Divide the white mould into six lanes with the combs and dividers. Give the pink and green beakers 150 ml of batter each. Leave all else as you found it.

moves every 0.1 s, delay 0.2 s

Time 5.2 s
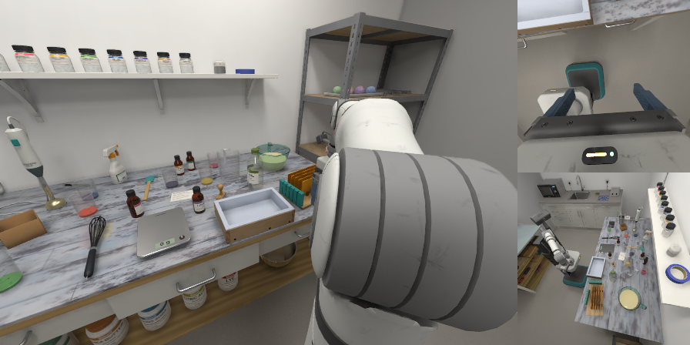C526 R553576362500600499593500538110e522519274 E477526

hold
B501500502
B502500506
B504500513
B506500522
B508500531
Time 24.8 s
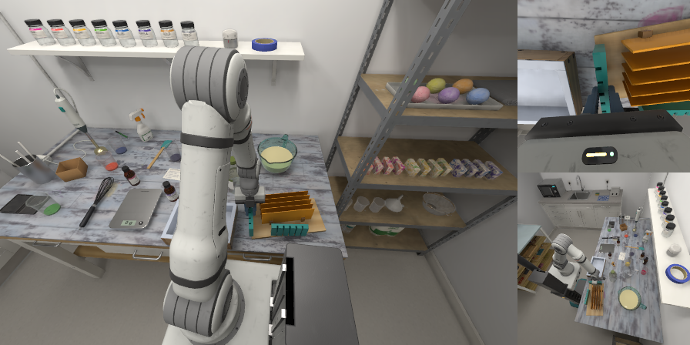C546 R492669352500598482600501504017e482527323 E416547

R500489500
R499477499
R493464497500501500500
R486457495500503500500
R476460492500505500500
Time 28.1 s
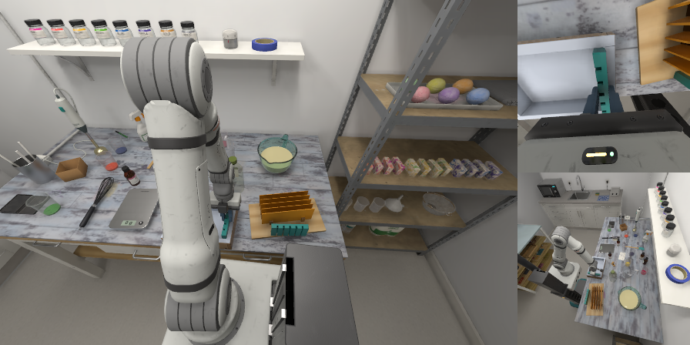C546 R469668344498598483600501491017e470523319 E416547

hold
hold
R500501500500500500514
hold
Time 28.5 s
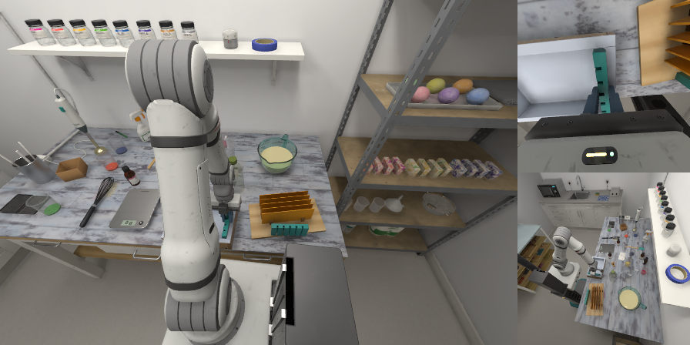C546 R469669345498598483600500491017e470524320 E416547

hold
hold
R500498500
R501488500
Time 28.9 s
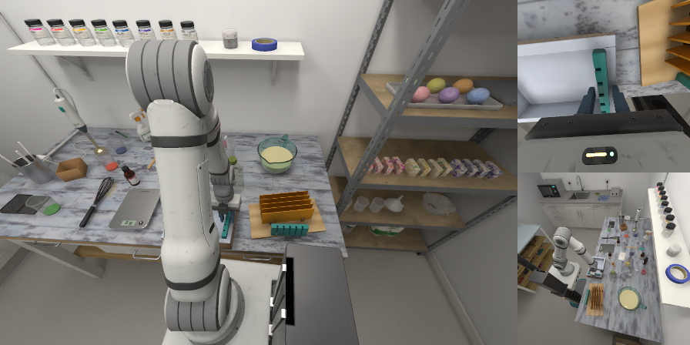C546 R469669344498598483600500491031e470524321 E416547

R503478500500501500503
R511476498501508500500
R519480498502515499500
R524485498502519499500
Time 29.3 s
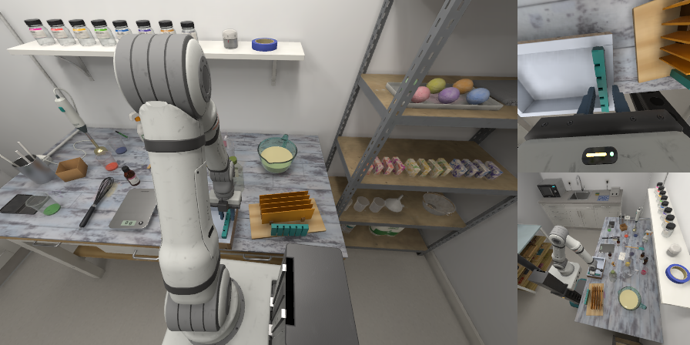C546 R471662344498599483599500487034e471520313 E416547

R525488498501520499500
R525490497502520499500
R526490498502519499500
R526491498502519499500
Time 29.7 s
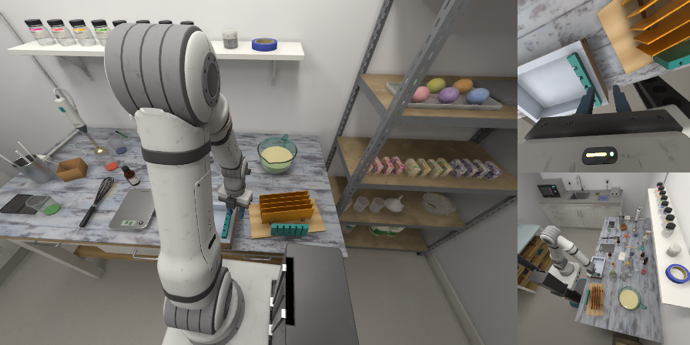C546 R481657343495599487592500460034e476517305 E416547

R526492498502519499500
R527495498502519498500
R527498498501519498500
R528500498501519498500
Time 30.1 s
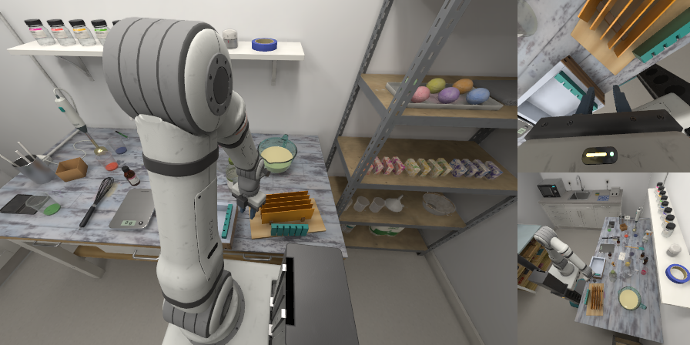C546 R493653342493599492577500436034e480516300 E416547

R528501498501519498500
R528500497502519498500
R528500497501520498500
R528500497501520497500
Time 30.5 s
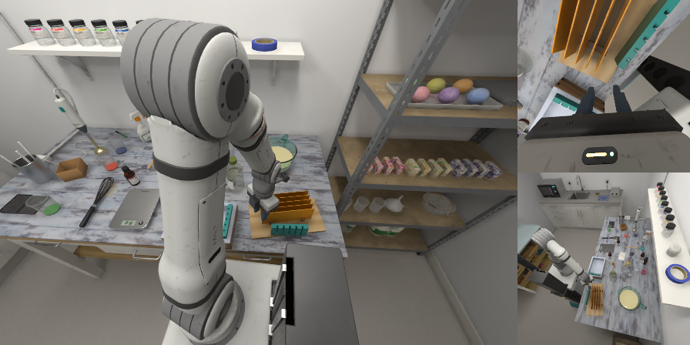C546 R504654341494600496556500417034e484516299 E416547

R528500498501519497500
R528499497500519497500
R529500497500519498500
R529500498501519498500
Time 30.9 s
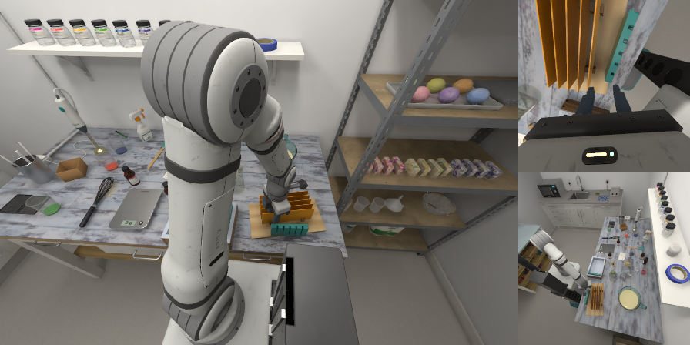C546 R516653340496600498530499405034e489517299 E416547

R527501497501519497500
R523504497500516497500
R517508499500512498500
R510507500
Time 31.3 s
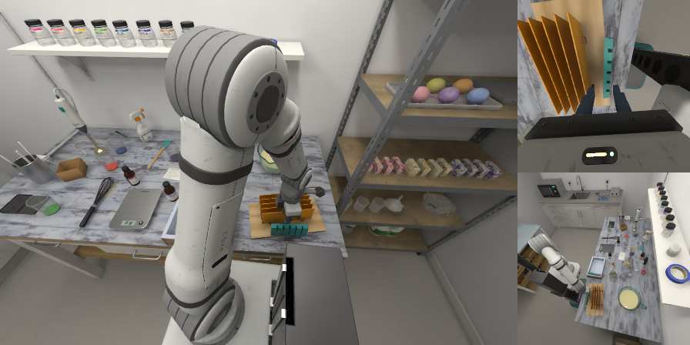C546 R527654339499600500504500400034e493518299 E416547

R503503500500502500500
hold
hold
R501508498
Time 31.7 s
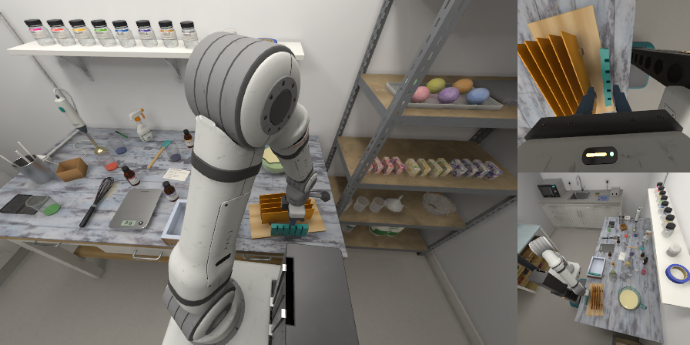C546 R530656339500600500498500400034e496519301 E416547

R501517495
R501523495500500499500
R500524496
R500523498
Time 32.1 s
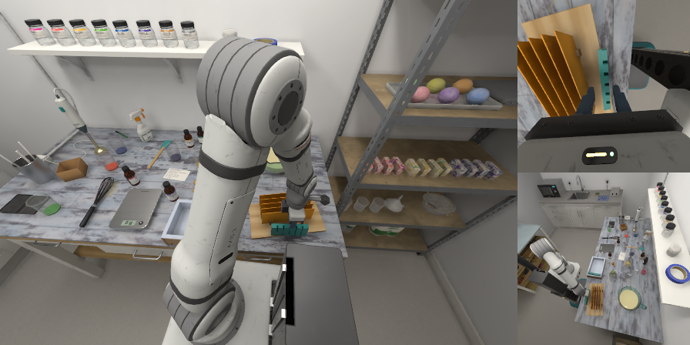C546 R530662337500600500498500400034e499521304 E416547

R500519499
R500511500
hold
hold
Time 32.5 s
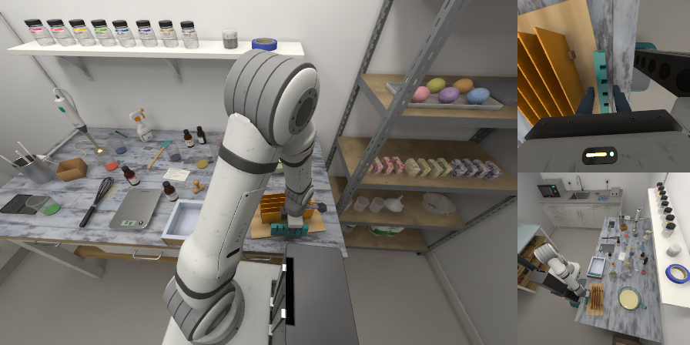C546 R530670336500600500498500400034e504525309 E416547

R500499500500500500466
hold
hold
hold
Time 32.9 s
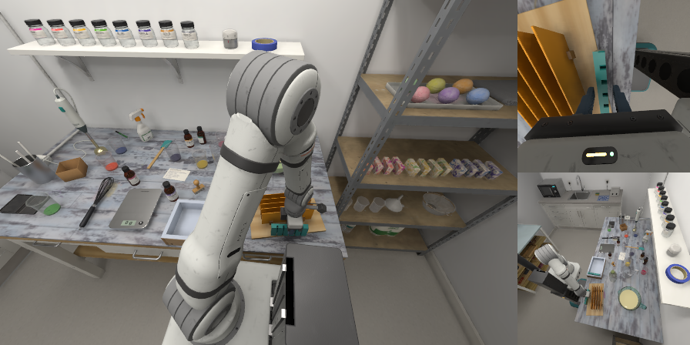C546 R530670337501600500498500400028e504525309 E416547

hold
hold
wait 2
R500489500
R498476500500499500500
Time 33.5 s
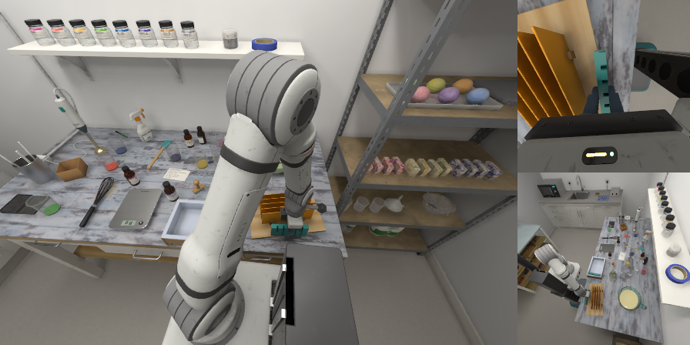C546 R530670337501600500498500400017e504525309 E416547

R489464501500495500500
R479458502500491500500
R469460503500486500500
R461466503500483500500
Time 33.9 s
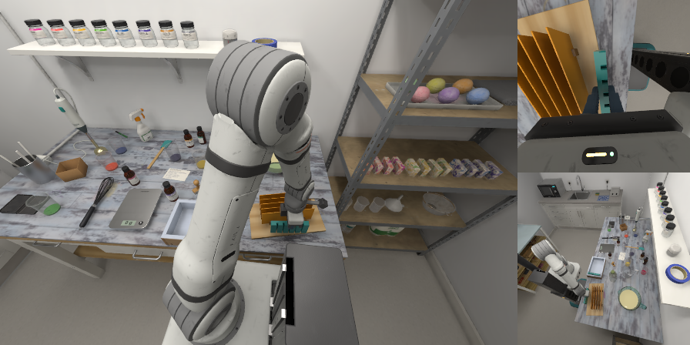C546 R527659337501600500503500400017e493518300 E416547

R457472504500481501500
R455477505500481501500
R454484505500481501500
R451490505500481501500
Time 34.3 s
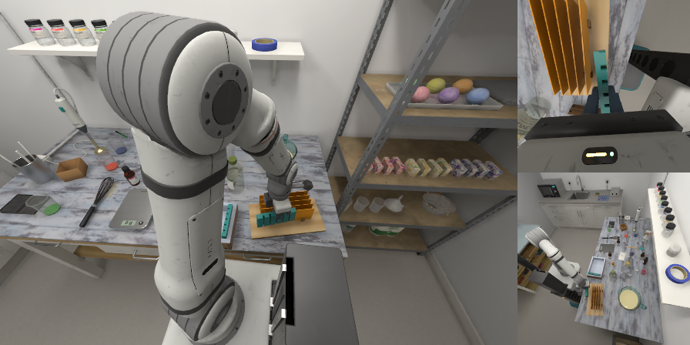C546 R511645339501600500527500404017e479513288 E416547

R449495505500481501500
R447499505500481500500
R447501506500481500500
R447501506500481501500
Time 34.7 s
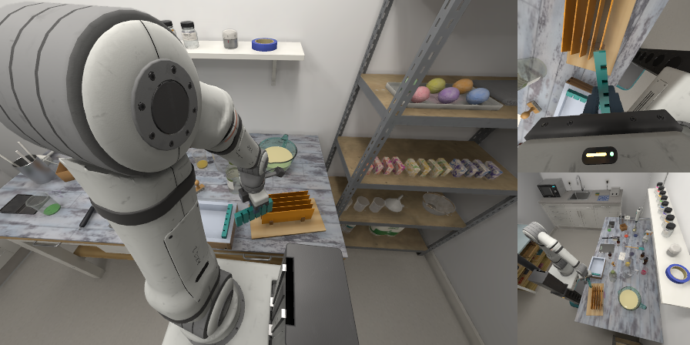C546 R491641341501600500552499415017e472512282 E416547

R447501506500481501500
R447501505500481501500
R446501506499482501500
R446502506499482501500
